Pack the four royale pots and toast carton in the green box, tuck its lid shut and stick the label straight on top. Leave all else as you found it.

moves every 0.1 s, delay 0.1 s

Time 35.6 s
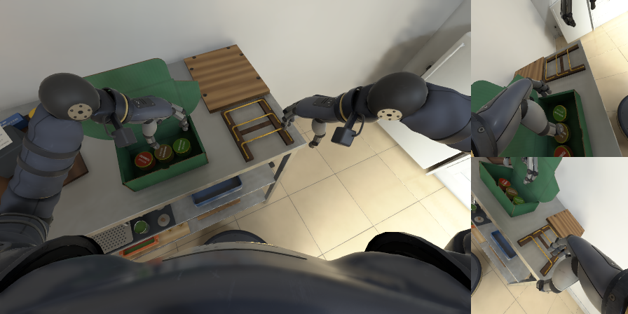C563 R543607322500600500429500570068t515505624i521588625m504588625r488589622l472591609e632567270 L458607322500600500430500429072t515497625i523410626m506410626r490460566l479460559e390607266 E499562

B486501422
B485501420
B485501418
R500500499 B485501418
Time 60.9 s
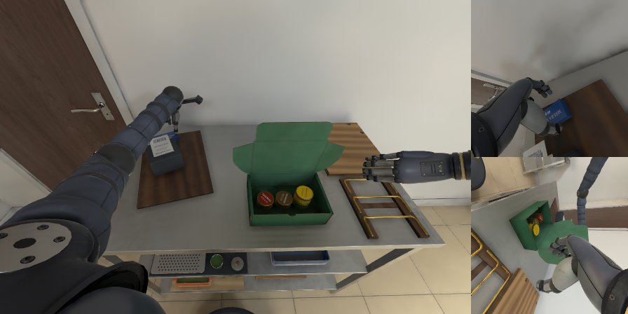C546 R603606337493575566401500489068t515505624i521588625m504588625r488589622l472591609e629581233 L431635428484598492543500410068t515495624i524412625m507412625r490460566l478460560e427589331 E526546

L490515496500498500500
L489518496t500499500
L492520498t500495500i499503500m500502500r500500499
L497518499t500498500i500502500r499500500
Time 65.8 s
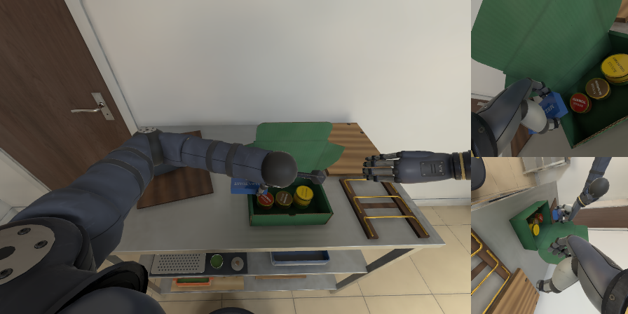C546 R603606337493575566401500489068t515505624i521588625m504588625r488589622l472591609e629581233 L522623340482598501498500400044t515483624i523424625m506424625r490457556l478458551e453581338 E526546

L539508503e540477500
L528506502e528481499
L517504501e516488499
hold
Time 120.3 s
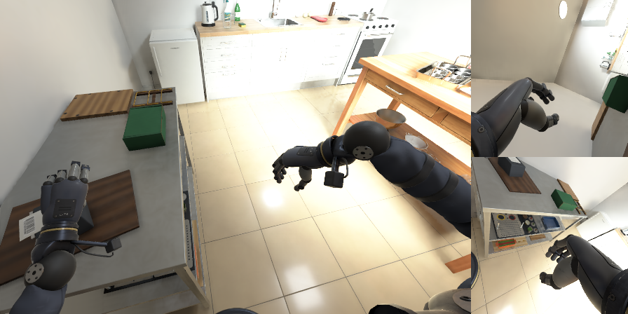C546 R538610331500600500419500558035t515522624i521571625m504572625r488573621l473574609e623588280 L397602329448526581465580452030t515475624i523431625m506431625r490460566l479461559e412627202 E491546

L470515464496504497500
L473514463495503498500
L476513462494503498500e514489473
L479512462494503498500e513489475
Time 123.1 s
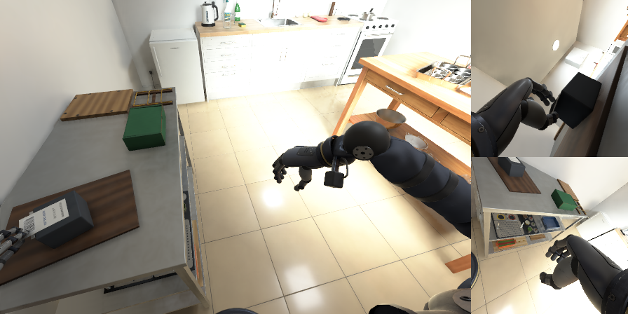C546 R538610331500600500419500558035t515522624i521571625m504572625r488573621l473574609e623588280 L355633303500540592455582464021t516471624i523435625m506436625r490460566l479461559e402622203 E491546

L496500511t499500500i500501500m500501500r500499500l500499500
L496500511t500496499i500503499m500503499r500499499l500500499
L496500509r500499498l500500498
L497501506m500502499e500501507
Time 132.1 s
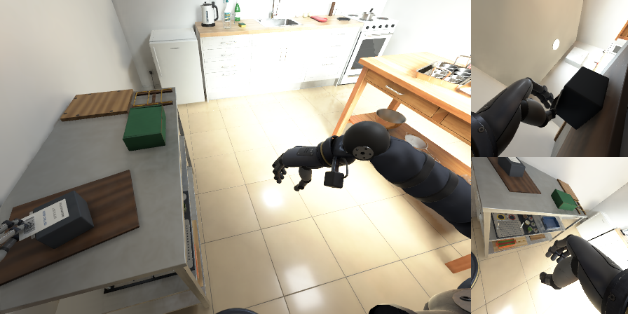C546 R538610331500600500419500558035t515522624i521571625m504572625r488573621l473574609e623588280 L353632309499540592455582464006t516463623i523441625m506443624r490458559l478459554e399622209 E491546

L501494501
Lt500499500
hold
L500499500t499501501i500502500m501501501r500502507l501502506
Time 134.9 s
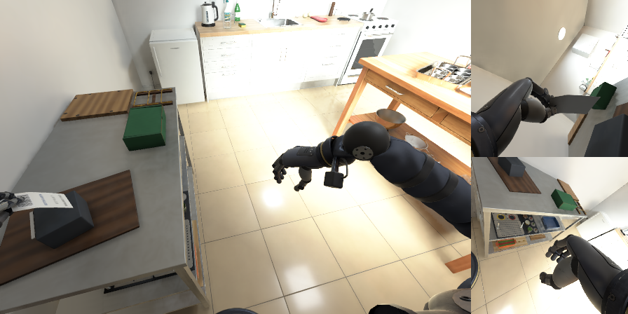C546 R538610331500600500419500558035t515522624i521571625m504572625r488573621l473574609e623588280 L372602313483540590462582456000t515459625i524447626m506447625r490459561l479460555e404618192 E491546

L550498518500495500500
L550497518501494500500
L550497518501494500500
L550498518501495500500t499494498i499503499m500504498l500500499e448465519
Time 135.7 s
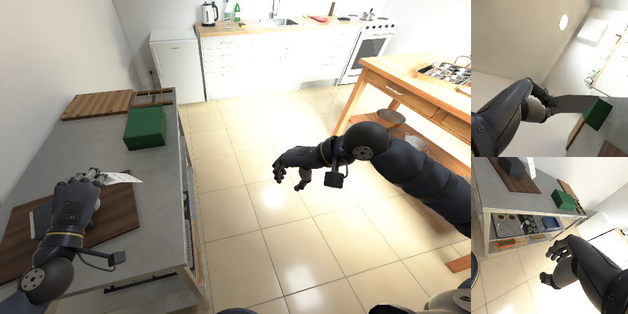C546 R538610331500600500419500559035t515522624i521571625m504572625r488573621l473574609e623588280 L417601328468539586470582451000t515459625i524447626m506448625r490458560l478460554e385607202 E491546

L551499517500495500500
L549499517500496500500
L540499514500497500500t499495498e536527533
L528499510500498500500t499496498m500503498
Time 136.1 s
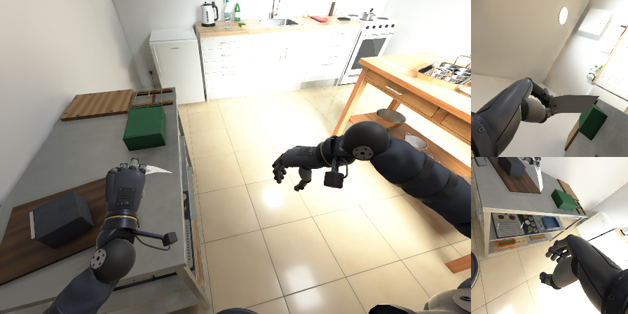C546 R538610331500600500419500559035t515522624i521571625m504572625r488573621l473574609e623588280 L438600336461540583474582449000t515459625i524447626m506448625r490458560l479460554e400625221 E491546

L514500505500499500500m500503499r500501500
Li500502500l500500501
Lr500500501
hold
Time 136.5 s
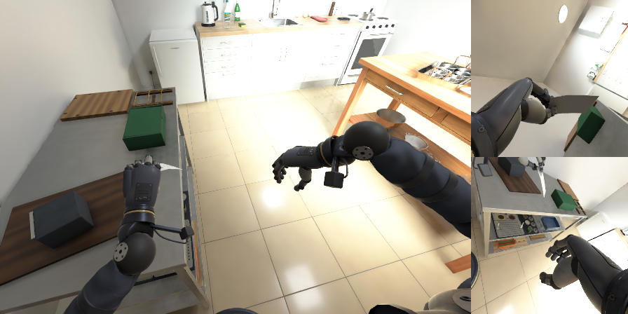C546 R538610331500600500419500558035t515522624i521571625m504572625r488573621l473574609e623588280 L443600337460540582475582448000t515460624i524447626m506448625r490459560l479460554e407629227 E491546

hold
B500500496
B499500488
B499500479
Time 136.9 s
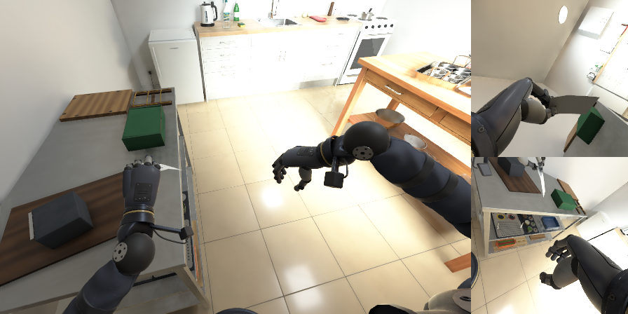C546 R538610331500600500419500558035t515522624i521571625m504572625r488573621l473574609e623588280 L443600337460540583475582448000t515460624i524448626m506448625r490458560l478460555e407629226 E491546

L501499500 B499500471
B498500464
R501500500 B498500457
B498500450
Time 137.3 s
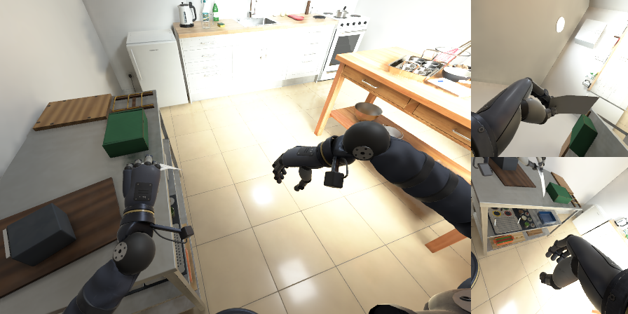C546 R538610331500600500419500558035t515522624i521571625m504572625r488573621l473574609e622588282 L443600338460540583475582448000t515460624i524448626m506448625r490458561l478460555e407629225 E491546

R501500499 B497500443
L501500500 B496500438
B497500433
B497500428
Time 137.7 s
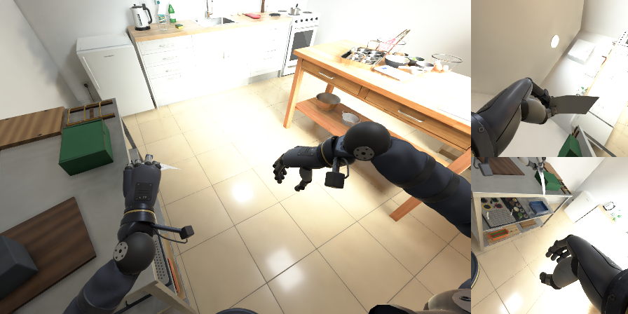C546 R538610331500600500419500558035t515522624i521571625m504572625r488573621l473574609e622587283 L443600338460540583475582448000t515460624i524448626m506448625r490458561l478460555e407629225 E491546

B496500425
B496500422
L501499499 B496500420
B496500419
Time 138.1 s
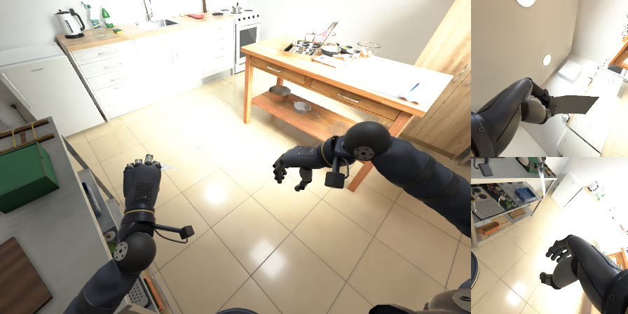C546 R538610331500600500419500558035t515522624i521571625m504572625r488573621l473574609e621587283 L443600338460540583475582448000t515460624i524448626m506448625r490458561l478460555e407629224 E491546

B496500419
B496500420
B496500421
B496500424
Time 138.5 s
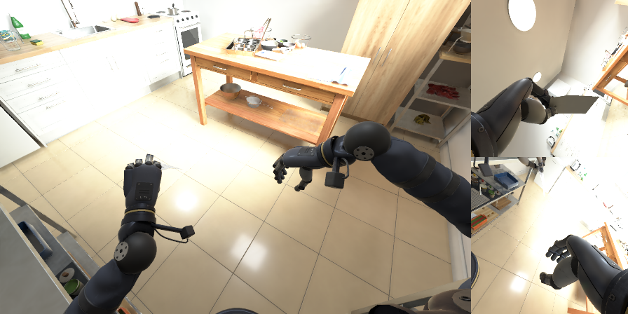C546 R538610331500600500419500558035t515522624i521571625m504572625r488573621l473574609e621587283 L444600338460540583475582448000t515460624i524448626m506448625r490458561l478460555e407629224 E491546

B496500427
B496500431
Lt500495499i499502499 B497500436
L499500499 B497500441
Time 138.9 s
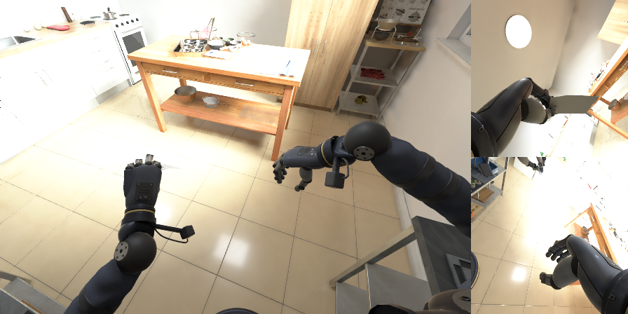C546 R538610331499600500419499558035t515522624i521571625m504572625r488573621l473574609e622587283 L444600338460540583475582448000t515460624i524448626m506448625r490458561l478460555e407629225 E491546

B497500447
L499500500 B498500454
B498500462
L499500500 B498500470
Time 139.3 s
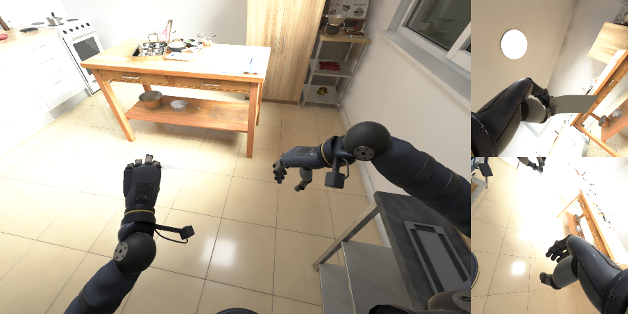C546 R538610331499600500419499558035t515522624i521571625m504572625r488573621l473574609e622587282 L443600338460540583475582448000t515460625i524447626m506448625r490458561l478460555e407629226 E491546

B499500477
R499499500 B499500485
R498500501 L498500500
B502500501
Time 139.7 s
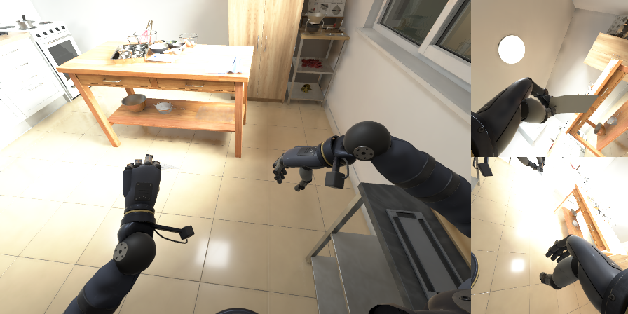C546 R538610331500600500419499558035t515522624i521571625m504572625r488573621l473574609e623587280 L443600338460540583475582448000t515460625i524447626m506448625r490458561l478460555e407629227 E491546

B506500505
B510500509
B515500513
R500500501 B520500516
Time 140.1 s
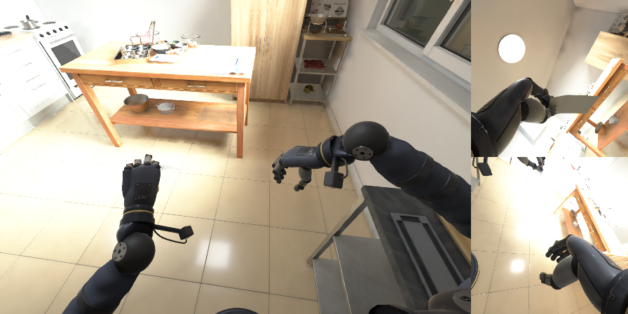C546 R538610331500600500419499559035t515522624i521571625m504572625r488573621l473574609e623588279 L443600338460540583475582449000t515460625i524447626m506448625r490458561l478460555e407629227 E491546

B524501519
B528501523
B532501525
B537501527
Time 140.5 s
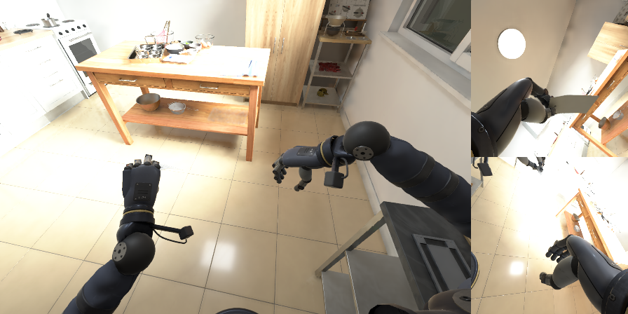C546 R538610331500600500419499558035t515522624i521571625m504572625r488573621l473574609e624588277 L443600338460540583475582449000t515460625i524447626m506448625r490458561l478460555e407629226 E491546

B541501531
R499501502 L499501501 B544501534
B548502537
B552502540
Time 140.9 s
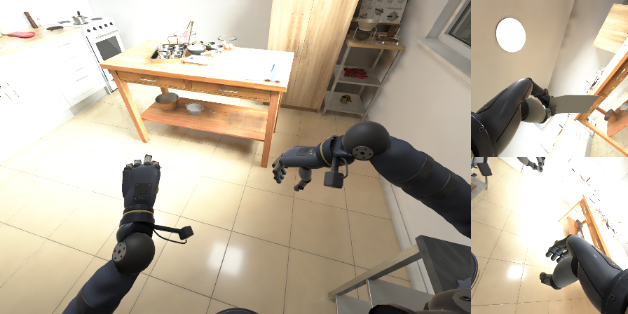C546 R538610331499600500419499558035t515522624i521571625m504572625r488573621l473574609e624588276 L443600337460540583475582448000t515460625i524447626m506448625r490458561l478460555e407629226 E491546

B555502541
R499500501 B558502543
B560503546
B563503548
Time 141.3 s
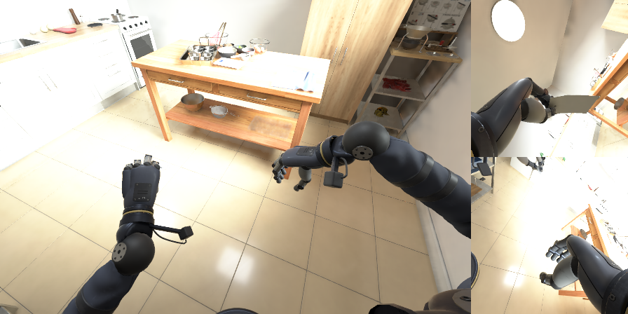C546 R537610331500600500419499558035t515522624i521571625m504572625r488573621l473574609e624588275 L443600337460540583475582448000t515460625i524447626m506448625r490458561l478460555e407629225 E491546

B565503548
B567503550
B569504552
R499500500 L499500500 B571504553
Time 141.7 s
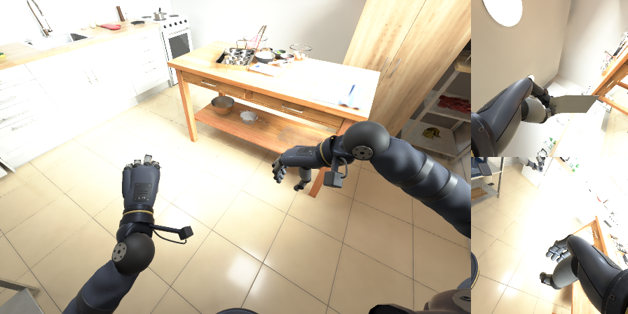C546 R537610331500600500419499558035t515522624i521571625m504572625r488573621l473574609e624588274 L443600337460540583475582448000t515460625i524447626m506448625r490458561l478460555e407629225 E491546

B572504553
B572504553
B572504554
B573504554
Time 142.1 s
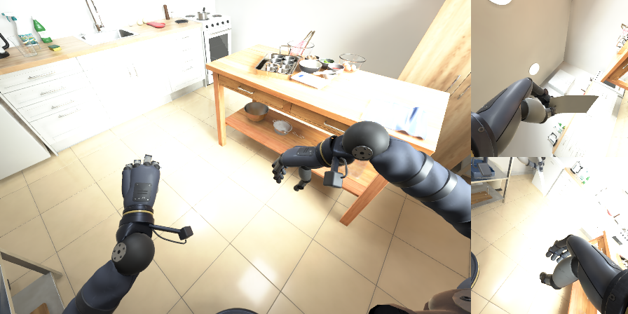C546 R537610331500600500419500558035t515522624i521571625m504572625r488573621l473574609e624588273 L443600337460540583475582448000t515460625i524447626m506448625r490458561l478460555e407629224 E491546

B574504555
B573504555
B572504554
B571504553
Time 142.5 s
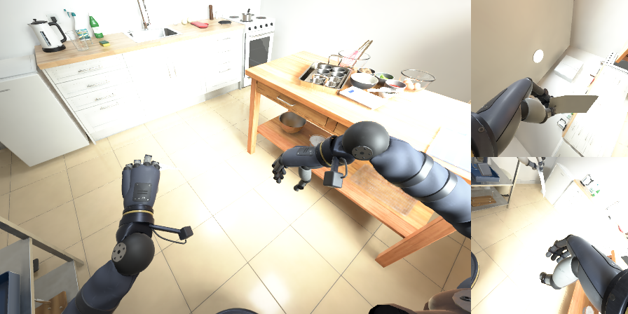C546 R537610331500600500419500558035t515522624i521571625m504572625r488573621l473574609e624588273 L443600337460540583475582448000t515460625i524447626m506448625r490458561l478460555e407629224 E491546

B570504552
B569504551
B568504550
B565503548
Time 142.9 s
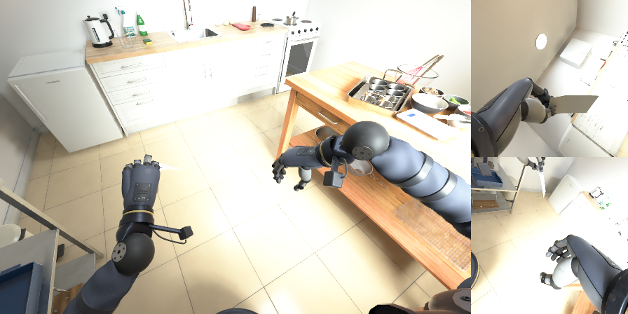C546 R537610331500600500419500558035t515522624i521571625m504572625r488573621l473574609e624588274 L443600337460540583475582448000t515460625i524447626m506448625r490458561l478460555e407629225 E491546

B562503546
B560503545
B558503543
B555503540
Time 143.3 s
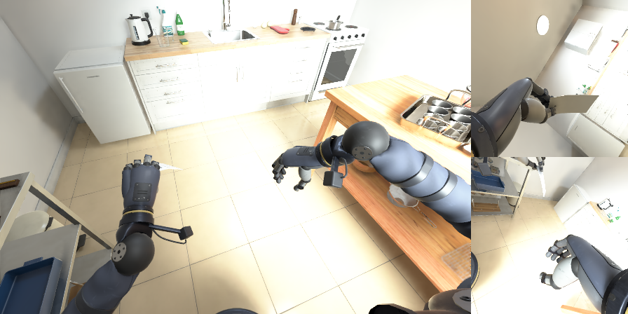C546 R537610331500600500419500558035t515522624i521571625m504572625r488573621l473574609e624588275 L443600337460540583475582448000t515460625i524447626m506448625r490458561l478460555e407629225 E491546

B551503538
B548502534
B544502530
B540502528
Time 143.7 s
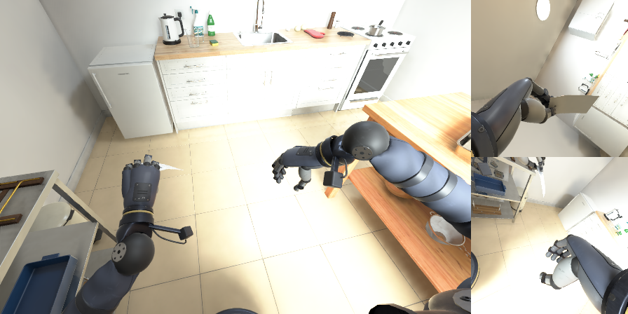C546 R538610331500600500419500558035t515522624i521571625m504572625r488573621l473574609e624588276 L443600337460540583475582448000t515460625i524447626m506448625r490458561l478460555e407629225 E491546

B537501525
B533501521
B528501519
B523501515
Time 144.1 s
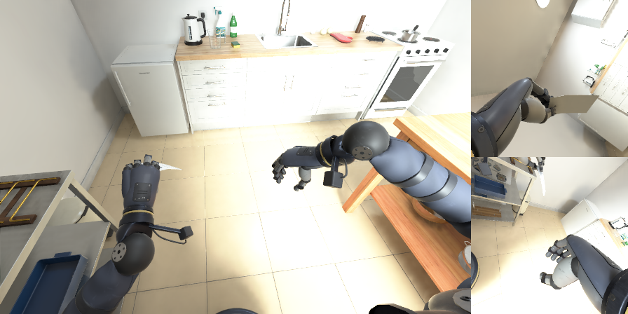C546 R537610331500600500419500558035t515522624i521571625m504572625r488573621l473574609e624588277 L443600337460540583475582448000t515460625i524447626m506448625r490458561l478460555e407629225 E491546

R501499498 L501499498 B519501511
B515500508
B511500506
B506500504
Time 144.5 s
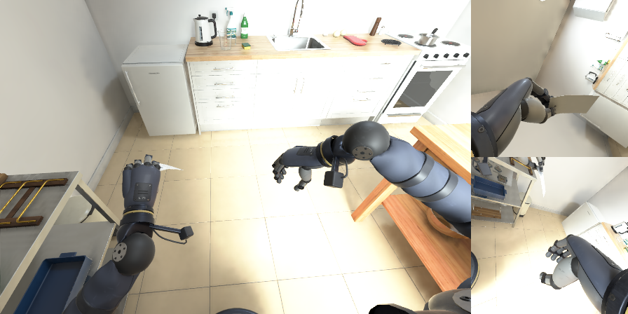C546 R538610331500600500419500558035t515522624i521571625m504572625r488573621l473574609e623588279 L443600337460540583475582448000t515460625i524447626m506448625r490458561l478460555e407629226 E491546

hold
hold
hold
hold
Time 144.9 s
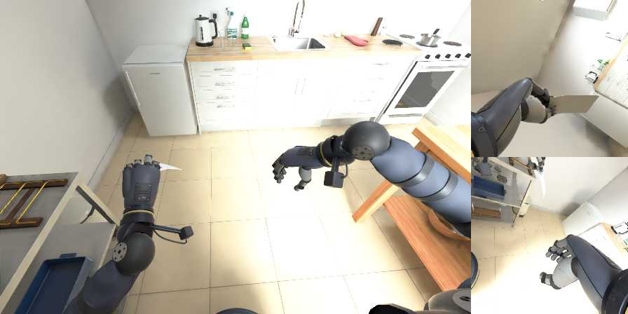C546 R538610331500600500419500558035t515522624i521571625m504572625r488573621l473574609e623588280 L443600337460540583475582448000t515460625i524447626m506448625r490458561l478460555e407629227 E491546

hold
hold
hold
hold
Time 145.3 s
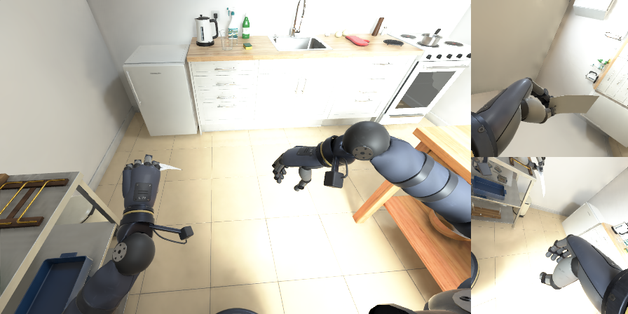C546 R538610331500600500419500558035t515522624i521571625m504572625r488573621l473574609e623588280 L443600337460540583475582448000t515460625i524447626m506448625r490458561l478460555e407629226 E491546

hold
hold
B500500501
B502500505
B506500513
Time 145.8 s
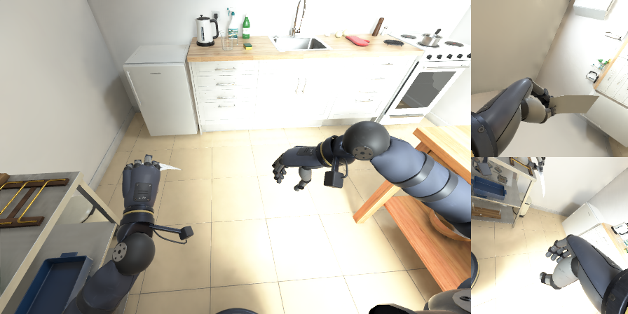C546 R538610331500600500419500558035t515522624i521571625m504572625r488573621l473574609e623588280 L443600337460540583475582448000t515460625i524447626m506448625r490458561l478460555e407629227 E491546

B509500520
B511500527
B514500534
R499500500 L499500500 B518501540
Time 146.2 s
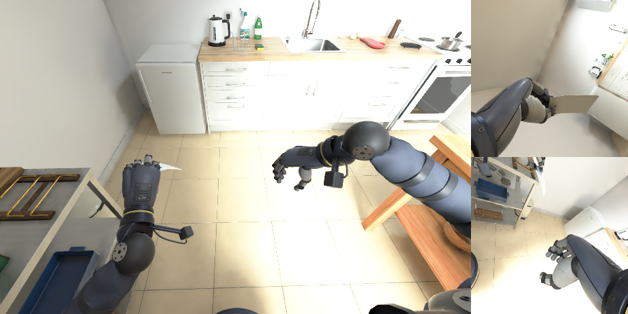C546 R538610331500600500419499558035t515522624i521571625m504572625r488573621l473574609e623588280 L443600337460540583475582448000t515460625i524447626m506448625r490458561l478460555e407629227 E491546

B520501546
B522501551
R499500501 L499500500 B525501557
B527501563
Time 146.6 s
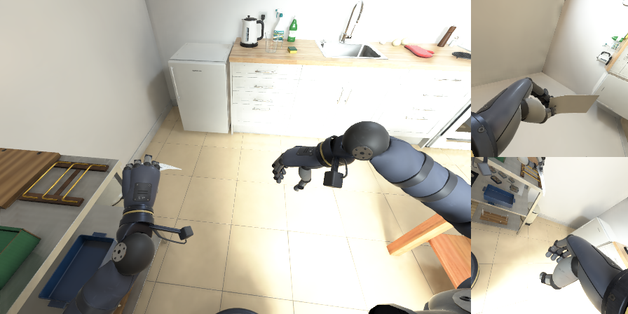C546 R537610331500600500419500558035t515522624i521571625m504572625r488573621l473574609e623588280 L443600337460540583475582448000t515460625i524447626m506448625r490458561l478460555e407629227 E491546

B528502568
L498501500 B530502572
R498500500 B531502574
B532502577
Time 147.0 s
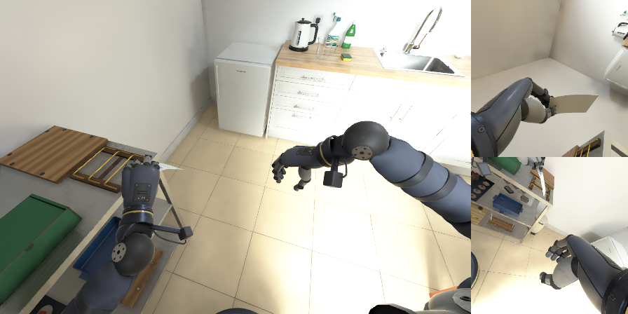C546 R537610331499600500419499558035t515522624i521571625m504572625r488573621l473574609e622588280 L442600337460540583475582448000t515460625i524447626m506448625r490458561l478460555e406629226 E491546

B533503580
B533503581
B533503580
B534503579
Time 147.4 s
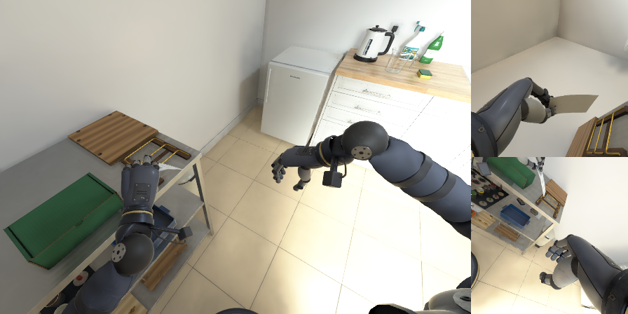C546 R537610331500600500419500558035t515522624i521571625m504572625r488573621l473574609e622588280 L442600337460540583475582448000t515460625i524447626m506448625r490458561l478460555e406629226 E491546

B534503579
B532503577
B531503575
B530502571
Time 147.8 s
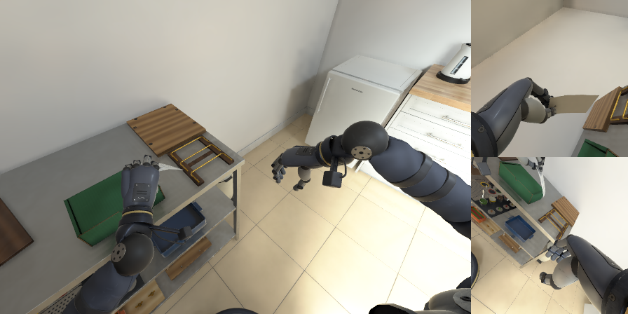C546 R537610331500600500419500558035t515522624i521571625m504572625r488573621l473574609e622588280 L442600337460540583475582448000t515460625i524447626m506448625r490458561l478460555e406629226 E491546

B529502567
B527502565
B525502561
B522502554
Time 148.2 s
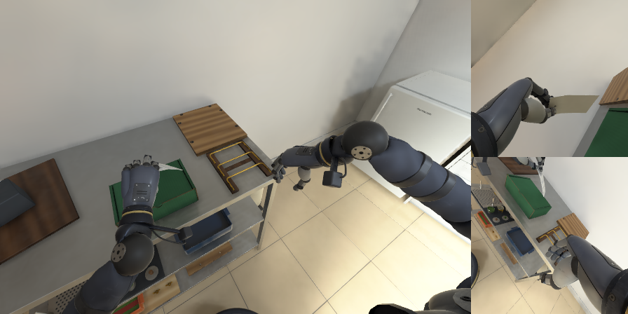C546 R537610331500600500419500558035t515522624i521571625m504572625r488573621l473574609e622588280 L442600337460540583475582448000t515460625i524447626m506448625r490458561l478460555e406629226 E491546

L500499499 B520502548
R501499498 B518502542
L501499499 B515501535
B511501528
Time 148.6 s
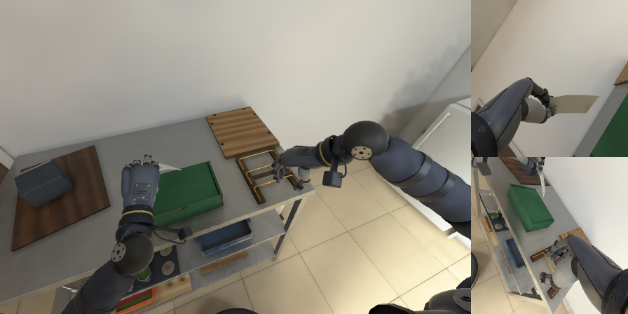C546 R537610331500600500419500558035t515522624i521571625m504572625r488573621l473574609e623588280 L443600337460540583475582448000t515460625i524447626m506448625r490458561l478460555e407629226 E491546

B509501522
L501499499 B506501516
R501500499 L501500500 B503501508
hold
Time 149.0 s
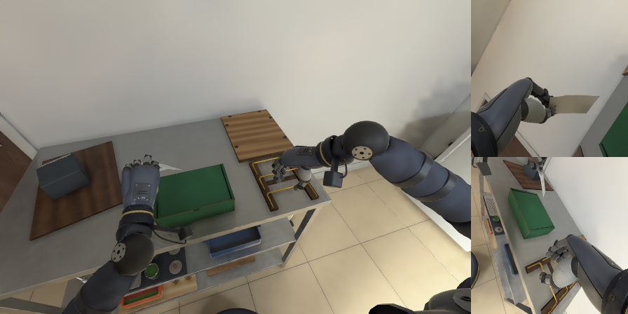C546 R537610331500600500419500558035t515522624i521571625m504572625r488573621l473574609e623588280 L443600337460540583475582448000t515460625i524447626m506448625r490458561l478460555e407629226 E491546

R501499499
hold
hold
hold
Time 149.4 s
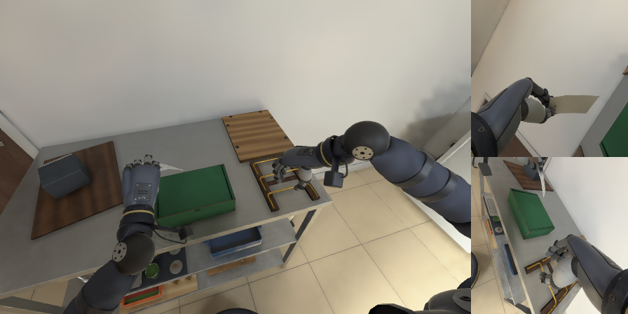C546 R538610331500600500419500558035t515522624i521571625m504572625r488573621l473574609e623588280 L443600337460540583475582448000t515460625i524447626m506448625r490458561l478460555e407629227 E491546

L500500500
hold
hold
hold
R499500501 L501500500500499500500 B500500500
